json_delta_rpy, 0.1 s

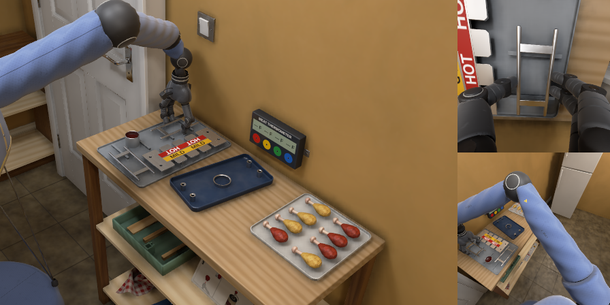R 731 255 26, -5 -2 -100, -61 79 1, 62, tips 0 -42 176, 15 42 178, -15 42 177. Base. Camera 699 -1428 1103, 11 81 -58, 99 -9 6

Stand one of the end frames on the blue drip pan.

{"arm": {"position": {"x": 0.1, "y": -0.2, "z": 5.0}, "grip": 0.31}}
